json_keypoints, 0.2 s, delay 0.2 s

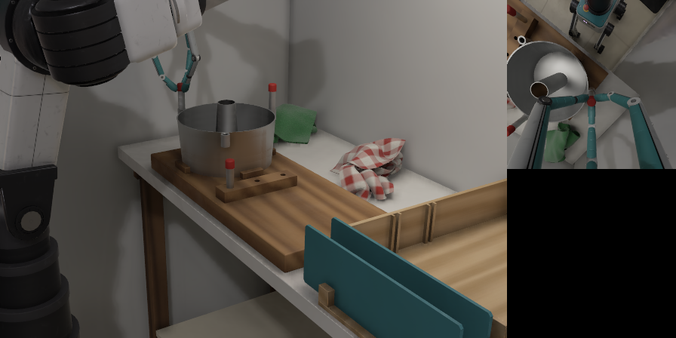R 466 209 945, 0 0 -100, 0 100 0, 11, tips 0 -12 198, 10 6 198, -10 6 198. Camera -334 -1008 1333, 59 72 -37, 77 -64 0
{"arm": {"points": [466.1, 208.8, 1064.9, 466.3, 193.4, 944.9, 466.3, 224.1, 944.9], "thumb": [0.0, -11.9, 197.7], "index": [10.2, 6.3, 198.2], "middle": [-9.6, 6.1, 198.3]}}

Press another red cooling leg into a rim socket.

{"arm": {"points": [465.4, 208.6, 1050.6, 465.6, 181.4, 930.7, 465.6, 235.5, 930.6], "thumb": [0.0, 14.6, 186.6], "index": [-23.6, -14.6, 179.5], "middle": [24.4, -15.6, 178.7]}}
